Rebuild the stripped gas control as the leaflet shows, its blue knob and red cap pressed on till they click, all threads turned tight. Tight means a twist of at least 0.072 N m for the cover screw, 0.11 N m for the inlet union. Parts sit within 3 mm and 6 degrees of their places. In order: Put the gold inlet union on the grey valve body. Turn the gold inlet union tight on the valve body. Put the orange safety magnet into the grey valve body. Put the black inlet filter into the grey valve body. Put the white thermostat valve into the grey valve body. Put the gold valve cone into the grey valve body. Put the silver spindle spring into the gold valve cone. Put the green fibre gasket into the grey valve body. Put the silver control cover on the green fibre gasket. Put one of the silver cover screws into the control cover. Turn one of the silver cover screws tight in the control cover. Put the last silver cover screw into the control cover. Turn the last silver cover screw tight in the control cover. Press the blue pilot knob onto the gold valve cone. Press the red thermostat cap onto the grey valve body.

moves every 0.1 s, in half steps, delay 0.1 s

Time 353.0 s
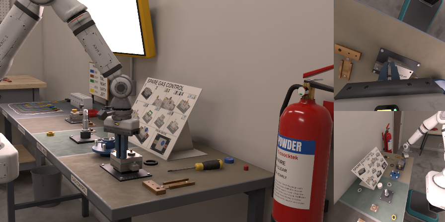C511 R465603573501600500422500562008e407472572

R500498500500620502500
R500498500500620500500
R500498500500618500500
R500498500500618500500
R500498500502620500500
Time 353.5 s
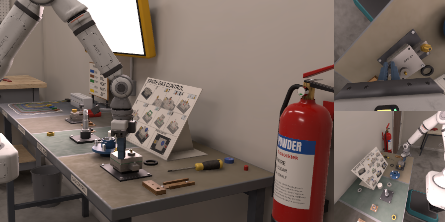C511 R465603573500600500522500598008e407472572

R500498500502620500500
R500498500500620500500
R500498500500620500500
R500498500500620500500
R500498500500620500500
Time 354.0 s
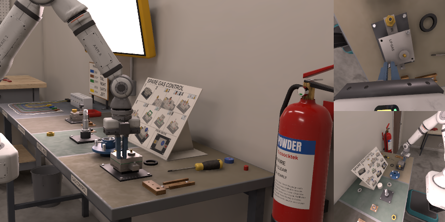C511 R465603573500600500597500522008e407472572

R500498500500620500500
R500498500500620500500
R500498500500620500500
R500498500500620500500
R500498500500610500500
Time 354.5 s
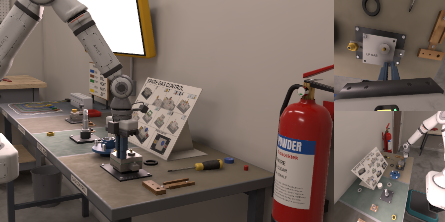C511 R464603573500600500562500422008e407472572

R500498500500570500500
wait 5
R500496500
hold
hold
R500496500500450500510
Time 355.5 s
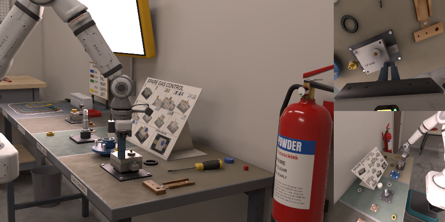C511 R464603573500600500525500403008e407472572

R500496500500400500507
R500496500500382500500
R500496500500382500500
R500500498500382500500
R500500498500380500500
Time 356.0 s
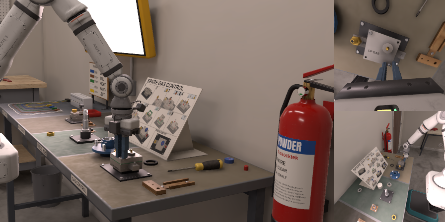C511 R465603573500600500587500451015e407472572

R498500500500380500500
R498500500500380500500
R500500500500380500500
R500500500500380500500
R500500500500380500500
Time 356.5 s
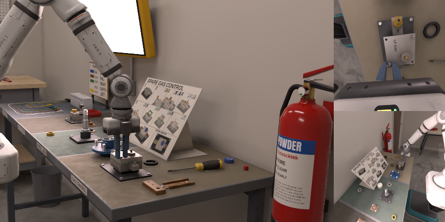C511 R465603573500600500582500558015e407472572

R500500500500380500500
R500500500500380500500
R500500500500380500500
R500500500500382500500
R500500500500382498500
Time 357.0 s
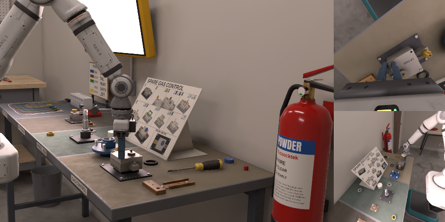C511 R465603573500600500483500599015e407472572

R500500500500380498500
R500498500498380500500
R500498500498380500500
R500500500500380500500
R498500500500380500500
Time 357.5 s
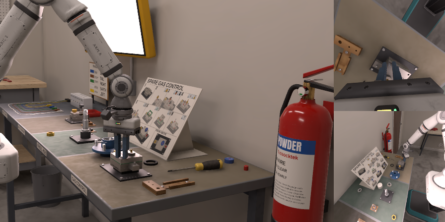C511 R465603573500600500404500528015e407472572

R500500500500380500500
R500500500500380500500
R500500498500380498485
R500498498500380498500
R500498500500398500500
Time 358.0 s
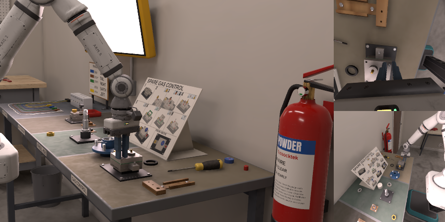C511 R465603573500600500434500425015e407472572

R498500500500480500500
R498500500500570500500
R498500500500612502500
R498500500500620502500
R498500500500620500500
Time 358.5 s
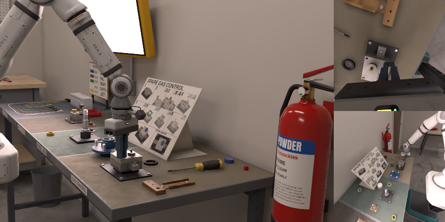C511 R465603573500600500430500429007e407472572

R498500500500620500500
R500500500502620500500
R500500502502620500500
R500500502500620500500
R500500500500620500500
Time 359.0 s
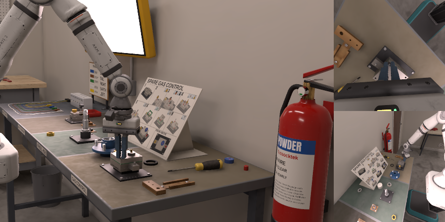C511 R464603573500600500406500533007e407472572

R502500500502620500500
R502500500502618500500
R502500500502618500500
R502500500500620500500
R502500500500620500500
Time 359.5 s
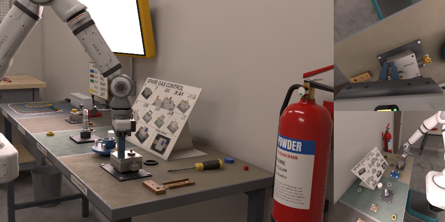C511 R464603573500600500488500599007e407472572

R502500498500620500500
R502500498500620500500
R502500498500620500500
R502500498500620500500
R502500498500620500500
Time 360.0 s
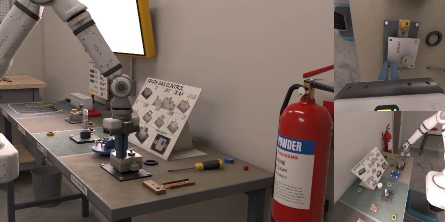C511 R464603574500600500585500553007e407472572

R500500498500620500500
R500500498500620500500
R500500496500620500500
R500500498500618500500
R500500498500618500500
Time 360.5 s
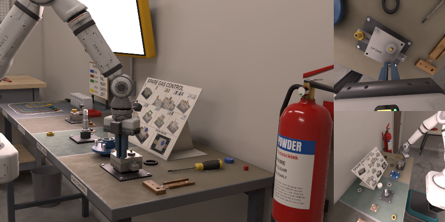C511 R465603574500600500585500447007e407472572

R498500498500612500500
R498500498500570500500
R498500498500526502500
hold
hold
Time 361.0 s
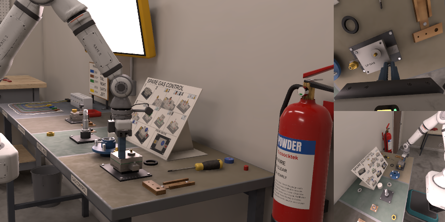C511 R465603574500600500524500403007e407472572

R498500498500448500510
R498500498500398500507
R498500498498380500500
R500500500498380500500
R500500502500380500500
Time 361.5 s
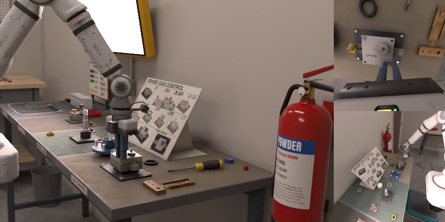C511 R464603573500600500574500433014e407472572

R500498500500380500500
R500498498500380500500
R500500500500380500500
R500500500500380500500
R500500500500380500500
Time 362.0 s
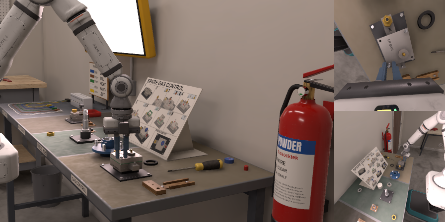C511 R465603573500600500593500538014e407472572

R500500500500380500500
R500500500500380500500
R500500500500380500500
R500500500500382500500
R500500500500382500500
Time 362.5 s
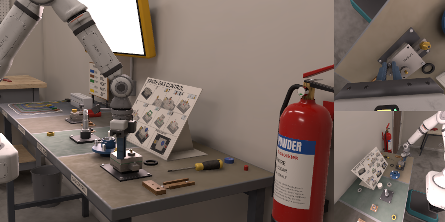C511 R465603573500600500505500600014e407472572

R500498500500380498500
R500498500500380498500
R500500500500380500500
R500500500498380500500
R500500500498380500500
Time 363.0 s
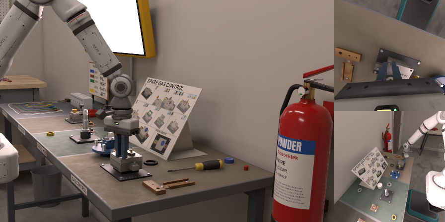C511 R465603573500600501413500549014e407472572

R498500500500380500500
R500500500500380500500
R500500498500380498500
R500498500500380498486
R500498500500382500500
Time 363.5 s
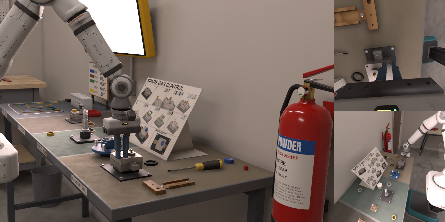C511 R465603573500600500419500442014e407472572

R500500500500398500500
R500500500500480500500
R500500500500568500500
R500500500500612500500
R500500500500620500500
